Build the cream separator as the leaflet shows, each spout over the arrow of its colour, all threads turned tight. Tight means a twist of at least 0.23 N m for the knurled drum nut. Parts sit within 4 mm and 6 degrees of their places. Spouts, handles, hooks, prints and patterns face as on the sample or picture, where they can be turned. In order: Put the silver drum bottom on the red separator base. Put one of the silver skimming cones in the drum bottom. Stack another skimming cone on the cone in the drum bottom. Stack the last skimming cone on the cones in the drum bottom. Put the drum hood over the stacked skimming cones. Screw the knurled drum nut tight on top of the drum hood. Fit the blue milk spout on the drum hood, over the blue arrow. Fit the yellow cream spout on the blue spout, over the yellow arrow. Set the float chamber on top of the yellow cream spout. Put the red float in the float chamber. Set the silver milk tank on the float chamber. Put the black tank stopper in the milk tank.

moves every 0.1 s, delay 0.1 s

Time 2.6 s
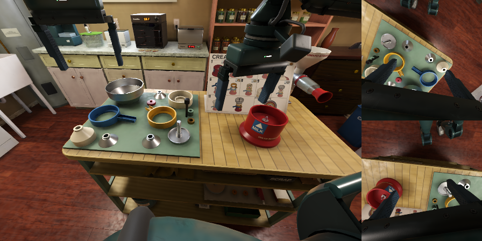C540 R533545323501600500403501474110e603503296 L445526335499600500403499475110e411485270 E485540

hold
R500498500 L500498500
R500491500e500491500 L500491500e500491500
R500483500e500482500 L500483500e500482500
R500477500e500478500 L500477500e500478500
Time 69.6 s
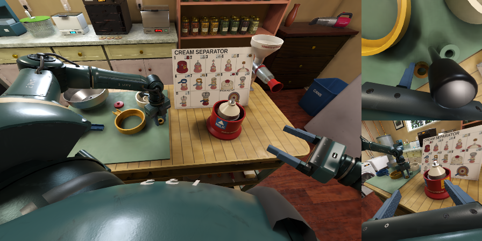C548 R568583314435517574575500566099e625547205 L471628367500600500573500569032e410545334 E531548

R498504537 L519473500500497500500
R495508547 L530469498500495500500
R490513551 L538469498500494501500
R486515550 L542471497499493501500
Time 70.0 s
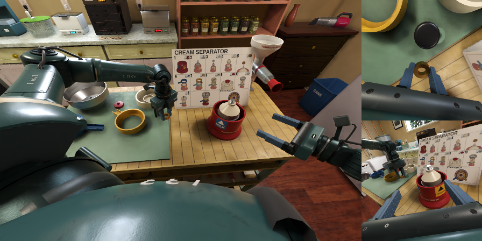C548 R566584328435517574575500566099e624549220 L479617366500600501570499572032e413543336 E531548

R485515544 L544472497499493500500
R485515536 L545474498500493500500
R489512525 L545474498500493500500e536489511
R493508516 L545474497500493499500
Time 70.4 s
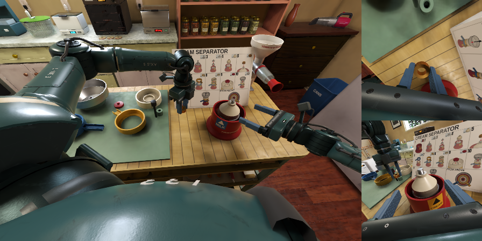C548 R559591349434517574575500567099e618556239 L501604365499600500561501580032e428540342 E531548

R497503508 L545474497501493500500
R499501502 L545474497501493500500
L545474497500493500500
L545474497500493500500
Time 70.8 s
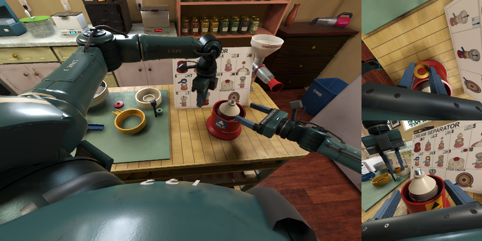C548 R558592352435517574575500566099e615558243 L521592364499600500551500586032e446535345 E531548

L545475498500493499500
L545478498500493499500
L543485498501493500500
L538494497501494500500
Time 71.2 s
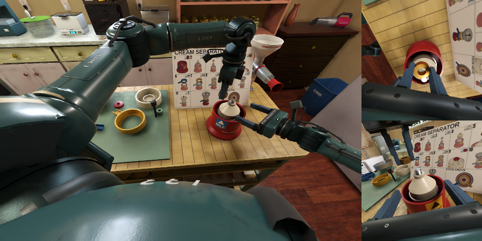C548 R558592352435517574575500566099e615558243 L538583363500600500543501590032e466531343 E531548

L524504498
L510511500500499499500
L501509501
hold
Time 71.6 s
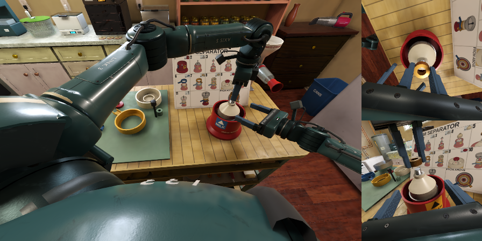C548 R558592352435517574575500566099e615558243 L549584362500600500538500593032e477531340 E531548

L500500500
R500500500
R499500501 L500501500
R495500505e497499507 L500504500500500501500
R490501510e493501513 L499507500
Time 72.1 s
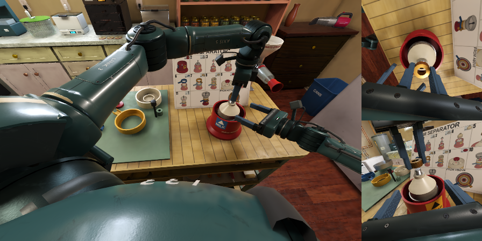C548 R558592352435517574575500566099e615558243 L549584362500600500538500593032e477532340 E531548

R485501515e490503516 L499508500
R483502517500500501500e488504517 L500506500
R483502518 L500505500
R484504516 L500504500
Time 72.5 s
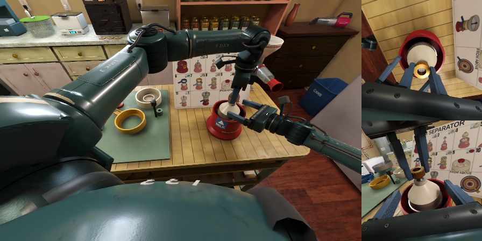C548 R551593359434516574575501566099e611559250 L549587362499600500538500593032e478533340 E531548

R488507512 L500504500
R493511507 L500504500
R497512503
R498510501
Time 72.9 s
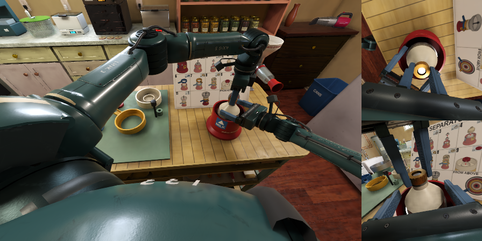C548 R546596364434517574575501566099e606562255 L549589362500600500538500593032e478534340 E531548

R499506500
hold
hold
R501500500500500500460
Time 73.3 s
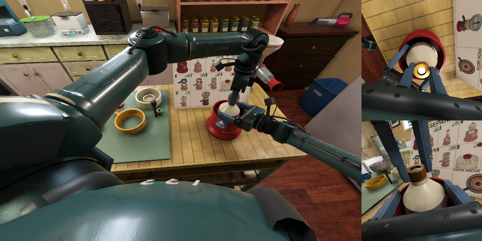C548 R546599364434516574575500566099e605564256 L549589362500600500538500593032e477534340 E531548

R501500500500500500460
R500500500500500500460 L500500500500500501500
R500500500500500500460
R500500500500500500490
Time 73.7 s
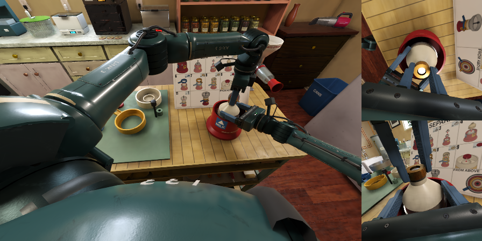C548 R546598364434516574575500566086e605564256 L549589362499600500538500593032e478534340 E531548

R500500500500500500490
R500500500500500500490
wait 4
R500501500 L499501500500523501500
R500502500 L499501500500546500500
L499501501500554500500
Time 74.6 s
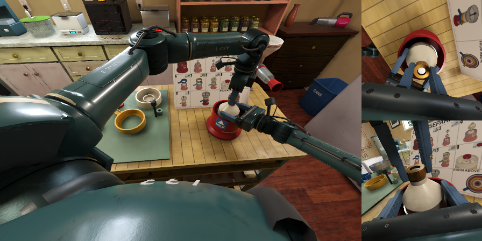C548 R546599364434516574575501566085e605564256 L549589362499600500559500581032e478534340 E531548

L500501501500554501500
L500501501500555501500
L500501501500555500500
L499501501500554500500
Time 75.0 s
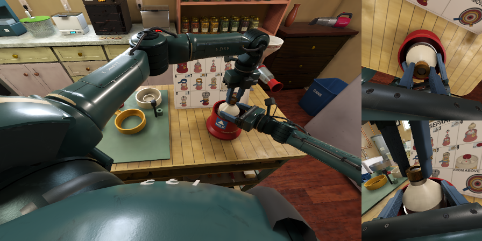C548 R546599364434516574575500566085e604564256 L549589362499600500599501511032e478535340 E531548

L500501501500554500500
L500501501500555500500
L500501501500555500500
L500501501500555500500
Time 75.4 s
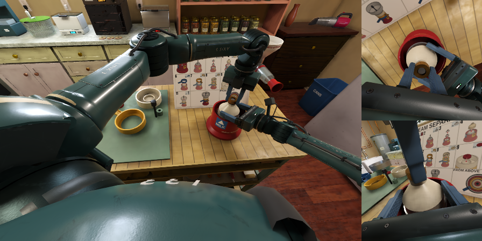C548 R546599364435516574575500566085e605564256 L549589362499600500576501434032e478535340 E531548

L500501500499554500500
L500501500499555500500
L500501500499555499500
L500501500499555499500
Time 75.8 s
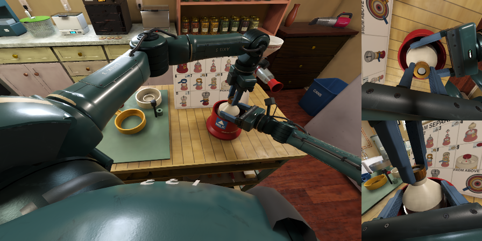C548 R546599364435516574575500566085e605564256 L549589362498600501502501400032e478536340 E531548

L500501500499555500500
L500501500499555500500
L500501500499555500500
L500501500499555500500
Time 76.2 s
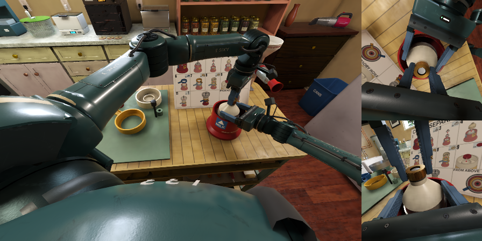C548 R546599364435516574575500566085e605564256 L549589362499600501428500431032e478536340 E531548

L500501500499554500500
L500501500499555500500
L500501500499555500500
L500501500499555501500
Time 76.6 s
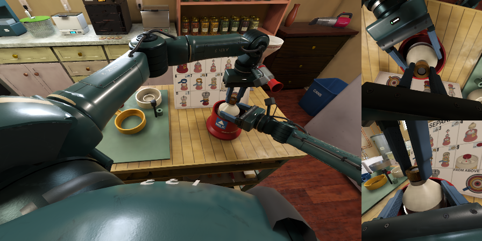C548 R546599364435516574575500566085e605564256 L549589362499600501400499507032e478536340 E531548

L500501500499555501500
L500501500499555501500
L499501500499551500500
L499501500499532500500
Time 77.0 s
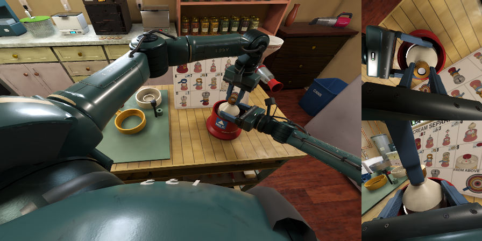C548 R546599364434516574575501566085e605564256 L549589362499600501437499578032e478536340 E531548

L499500500499510501500
hold
hold
L500501500500500500510
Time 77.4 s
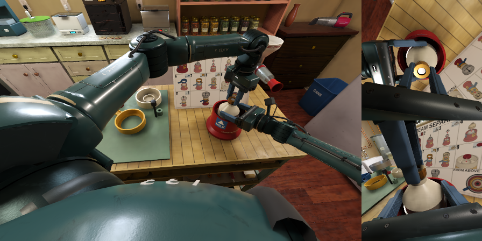C548 R546599364434516574575500566085e605564256 L549589362499600500453499588032e478537340 E531548

L500501500500500500509
hold
hold
L500500500499488500500
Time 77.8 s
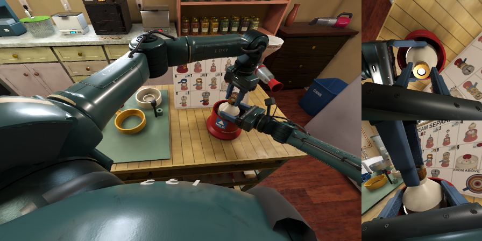C548 R546599364434516574575500566085e605564256 L549590362499600501453499588041e477537340 E531548

L500500501500466500500
L500500501500450501500
L500500500500445500500e500495500
L500500500500445500500
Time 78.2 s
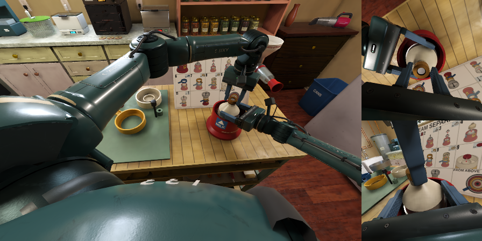C548 R546599364434516574575500566085e605564256 L549590362499600500419499559041e478537340 E531548

L500499500500445500500
L500500500500445500500
L500500500500445500500
L500500501500445501500
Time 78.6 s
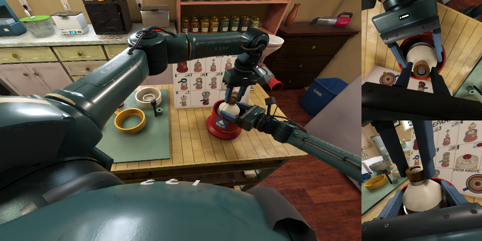C548 R546598364434516574575500566085e605564256 L549589362499600500405500470041e477535340 E531548

L500500500500445501500
L500501500500444500500
L500500500500445500500
L500500500500445500500
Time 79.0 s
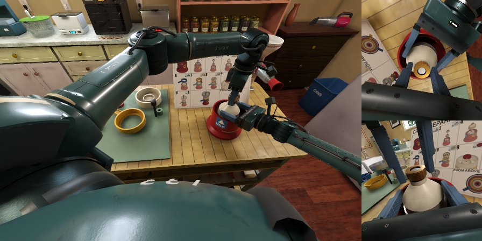C548 R546598364434516574575500566085e605564256 L549589362499600500459500409041e478534340 E531548

L501500500501446500500
L500501501500445501500
L500500501500444500500
L500500500500445500500
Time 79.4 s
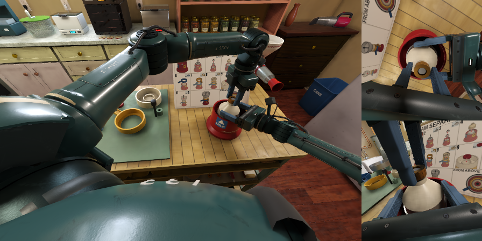C548 R546598364434516574575500566085e605564256 L549589362499600500540500409041e478534340 E531548

L500500500500446500500
R500502500 L500500500500445501500
L500500500500445501500
L500500500500445500500
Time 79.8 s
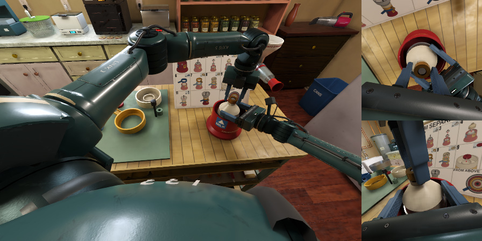C548 R546598364434516574575500566085e605564256 L549589362499600500595501468041e478534340 E531548

L500500501501445500500
L500500501500444501500
L501501500500445501500
L500501500500446500500
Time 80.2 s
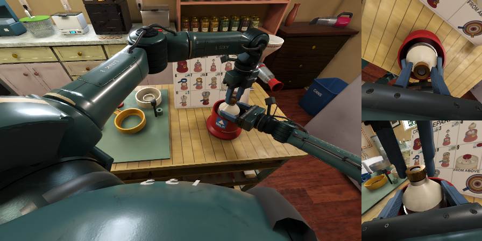C548 R546598364434516574575500566085e605564256 L549589362499600500587501549041e478533340 E531548

L500500500500445500500
L500500500500457500500
L500500500500479500500
hold
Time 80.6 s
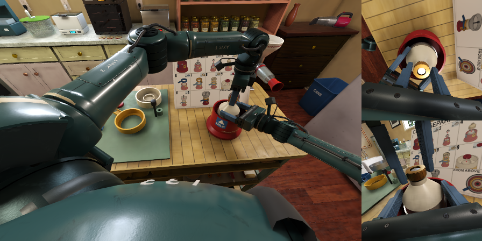C548 R546598364434516574575500566085e605564256 L549589362500600500535500594041e478533340 E531548

hold
L500500500500500500460
hold
hold
hold
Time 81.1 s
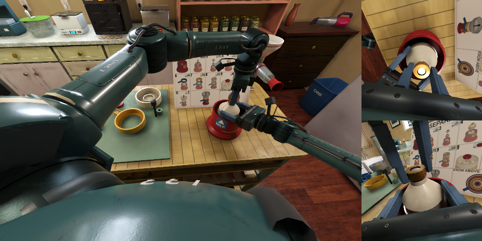C548 R546598364434516574575500566085e605564256 L549589362500600500534500594033e477533340 E531548

L500501500500504500500
L500501500500524500500
L500501500500544500500
L500501500500553500500
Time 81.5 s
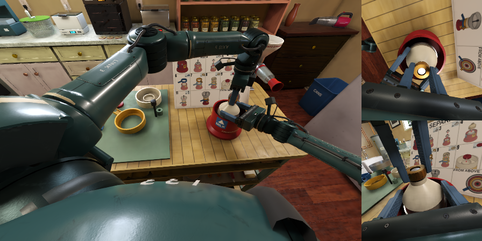C548 R546598364434516574575500566085e605564256 L549589362500600500548500588032e477533340 E531548

L500501500500555500500
L500501500500555500500
L500501500500555500500
L500501500500556500500
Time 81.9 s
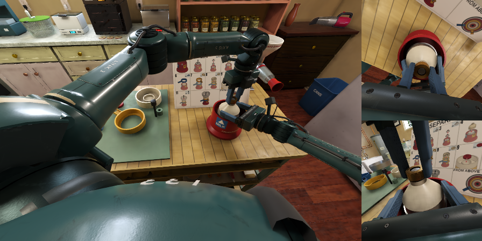C548 R546598364435516574575500566085e605564256 L549589362499600500597501525032e478534340 E531548

L500501500500556500500
L500501500499555500500
L500501500499555500500
L500501500500555499500
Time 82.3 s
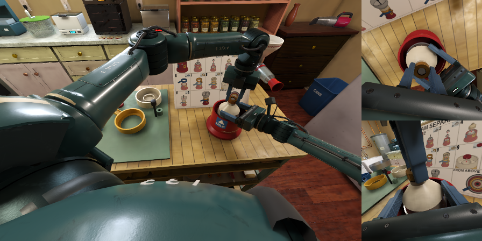C548 R546598364435516574575500566085e605564256 L549589362499600500583501445032e478534340 E531548

L500501500499555499500
L500501500499556500500
L500501500499555500500
L499501500499555499500
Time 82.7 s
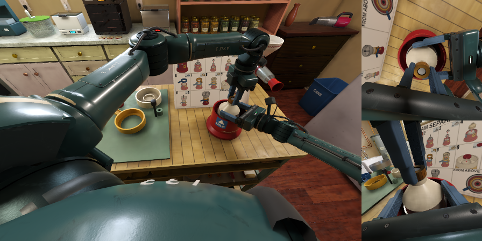C548 R546598364435516574575500566085e605563256 L549589362499600501515501401032e478535340 E531548

L499501500499554499500
L500501500499555500500
L500501501499556500500
L500501501499556500500
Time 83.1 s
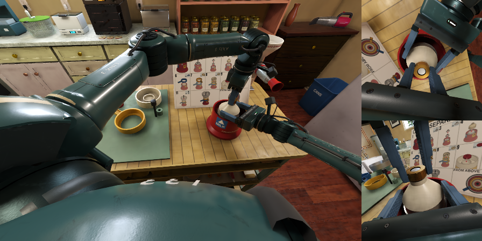C548 R546598364434516574575500566085e605563256 L549589362499600501437500422032e478535340 E531548

L500501501499555500500
L500501500499555500500
L500501500499555500500
L500501501499555500500
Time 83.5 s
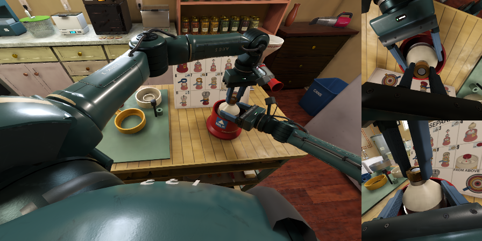C548 R546598364434516574575501566085e605563256 L549589362499600500400499496032e478536340 E531548

L500501501500555500500
L500501500500555500500
L500501501500551500500
L500501501500532500500
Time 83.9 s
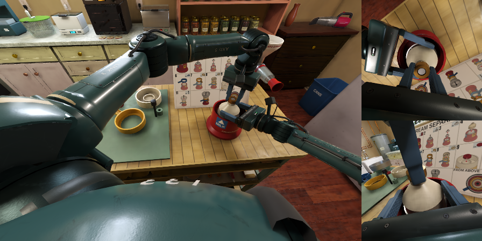C548 R546598364434516574575500566085e605564256 L549589362499600500430499571032e478536340 E531548

L500501501500512500500
hold
hold
L500501501500500500510
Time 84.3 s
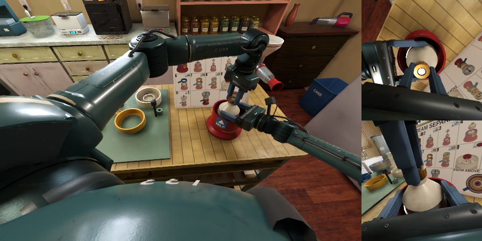C548 R546598364434516574575500566085e605564256 L549589362499600500453499588032e478536340 E531548

hold
hold
hold
L500500499500496500500e499495500
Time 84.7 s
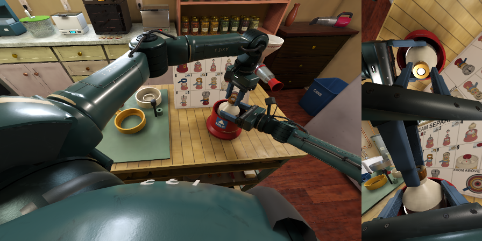C548 R546598364434516574575500566085e605564256 L549589362499600500453499588042e478536340 E531548

L500500499500476500500e500497501
L500499500500456500500
L500501501500447500500
L500501501500445501500
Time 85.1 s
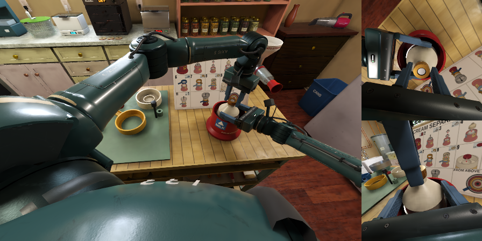C548 R546600364434516574575500566085e604565256 L549591362499600500426499567042e477537340 E531548

L500500500500445501500
L501500500500445500500
L500500500500445500500
L500500500500445500500
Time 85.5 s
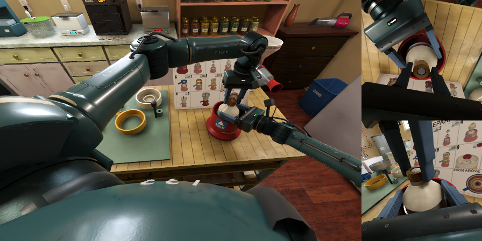C548 R546600364434516574575500566085e604565256 L549591362499600500400499490042e478537340 E531548

L500500500500445500500
L500500500500445500500
L500501500500445500500
Re501501500 L500501500500445500500e500496500
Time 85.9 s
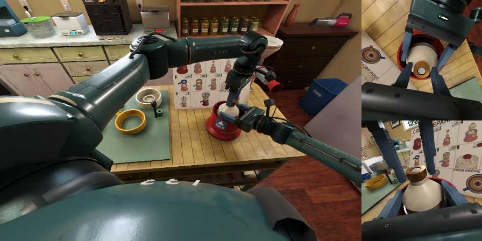C548 R546600364434516574575500566085e604565256 L549591362499600500441499419042e478537340 E531548

L500500501500445501500
L500499501500445501500
L501500500501445500500
L500500500501445500500
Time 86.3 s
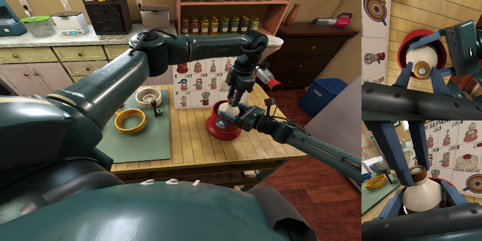C548 R546599364434516574575500566085e604564256 L549590362499600500520500402042e478535340 E531548

L500500501500445500500
L500500501500445500500
L501501500500444501500
L500500500500444501500
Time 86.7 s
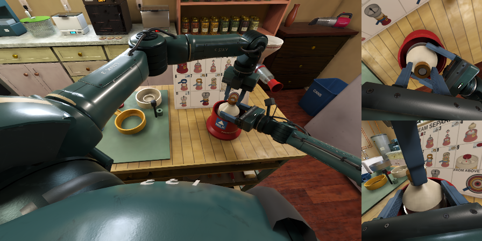C548 R546599364434516574575500566085e605564256 L549590362499600500586501449042e477535340 E531548

L500500500500446500500
L500500500500446500500
L500501500500445500500
L500501500500445500500
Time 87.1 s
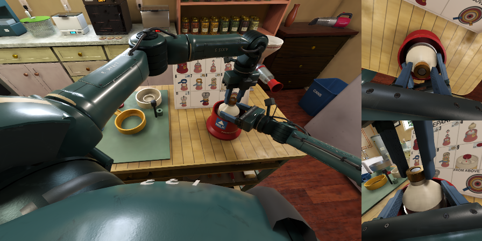C548 R546599364434516574575500566085e605564256 L549590362499600500595501530042e478535340 E531548

L500500501500445501500
L500500501500449501500
L500500500500468500500
L500500500500489500500
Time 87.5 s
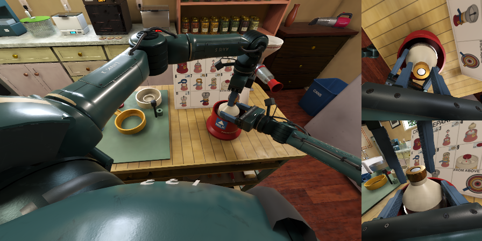C548 R546599364434516574575500566085e604564256 L549590362499600500543500590042e478535340 E531548

hold
hold
L500501500500500500460
L500501500500500500460
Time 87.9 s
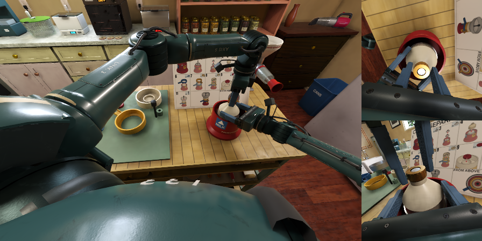C548 R546599364434516574575500566085e604564256 L549590362499600500534500594042e478535340 E531548

L500501500500500500460
hold
L500500500500504500500
L500500500500524500500
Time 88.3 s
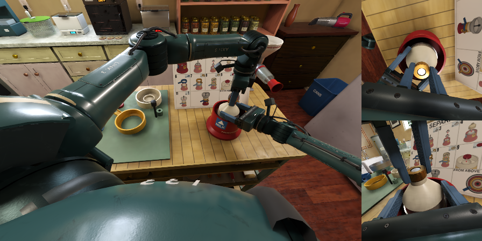C548 R546599364434516574575500566085e604564256 L549590362499600500534500594031e478535340 E531548

L500500500500544500500
L500500500499553500500
L500500500499555500500
L500500500500555500500
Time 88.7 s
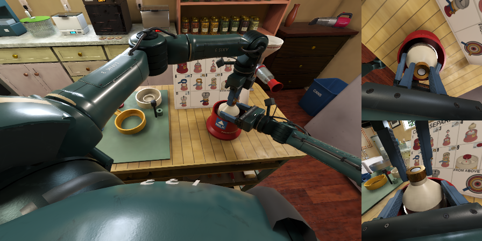C548 R546599364434516574575500566085e604564256 L549590362499600500578501562031e478535340 E531548

L500500500500556500500
L500500500499555500500
L500500500499555500500
L500500500500555499500
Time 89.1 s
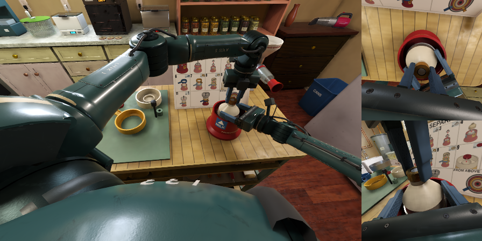C548 R546599364434516574575500566085e604564256 L549590362499600500599501483031e478535340 E531548

L500500500500555499500
L500500500499555500500
L500500500499556500500
L499500500499555499500
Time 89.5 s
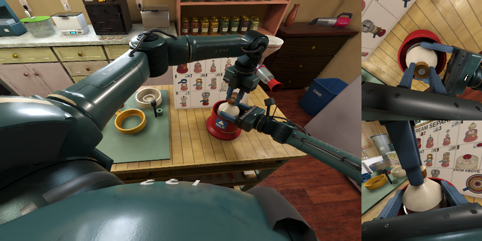C548 R546599364435516574575500566085e604564256 L549590362499600500554501416031e478536340 E531548

L499500500499555499500
L499500500499555500500
L499500500500555500500
L500501501499555500500
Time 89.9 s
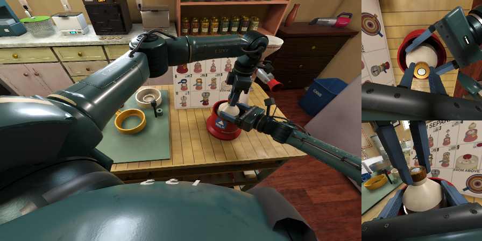C548 R546599364435516574575500566085e604564256 L549590362499600500473500404031e478536340 E531548

L500501501499555500500
L500501500500554499500
L500501500499555499500
L500501501499555500500
